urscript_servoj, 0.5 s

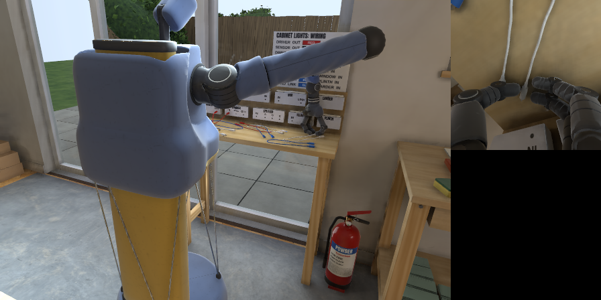R joints 127 60 -139 110 -75 5 79, 676 -538 856, 2 -14 -99, 58 81 -10, 18, tips 0 -21 158, 15 20 160, -15 19 160. Torso joints 581. Camera -963 -661 1377, 86 34 -37, 38 -93 1
servoj([2.2181, 1.0455, -2.4203, 1.9117, -1.3005, 0.0814, 1.3743])
rq_move(225)
set_thumb([0.000, -0.021, 0.158])
set_index([0.015, 0.020, 0.160])
set_middle([-0.015, 0.019, 0.160])
set_torso([0.581])

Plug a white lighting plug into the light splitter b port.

servoj([2.2155, 1.0427, -2.4193, 1.9063, -1.2999, 0.0818, 1.3718])
rq_move(250)
set_thumb([0.000, -0.014, 0.159])
set_index([0.015, 0.010, 0.160])
set_middle([-0.015, 0.010, 0.160])
